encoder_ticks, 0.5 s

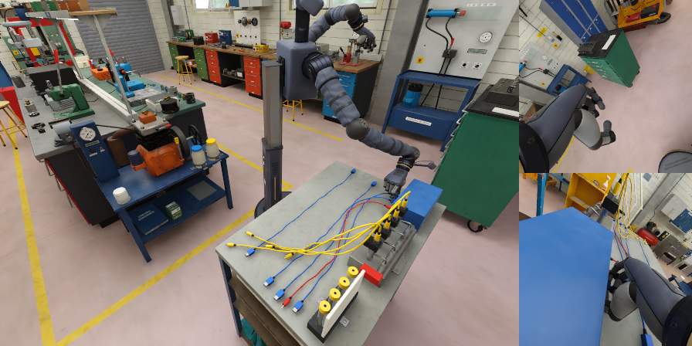R joints 20 49 -33 56 27 -104 151, 329 -622 27, -12 -22 -97, -87 -45 21, 0, tips 18 36 107, 18 65 108, 6 31 85, -10 41 57, -21 40 52. L joints 122 17 -81 113 88 -99 95, 411 -20 546, 0 0 -100, -100 0 0, 13, tips 17 -27 106, 17 -67 107, 6 -43 74, -10 -40 66, -21 -39 60. Torso joints 895. Base. Camera -421 -1331 807, 13 80 -59, 98 -19 -4
2280,2606,1669,2690,2358,870,3761,0,18,36,107,18,65,108,6,31,85,-10,41,57,-21,40,52,3435,2238,1126,3328,3054,924,3134,13,17,-27,106,17,-67,107,6,-43,74,-10,-40,66,-21,-39,60,895,0,0,2048

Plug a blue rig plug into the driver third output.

2329,2584,1654,2605,2338,898,3723,0,23,65,83,25,34,84,6,34,87,-10,41,58,-21,40,52,3436,2238,1126,3328,3054,923,3134,13,17,-27,106,17,-67,107,6,-43,75,-10,-40,66,-21,-39,60,895,0,0,2048
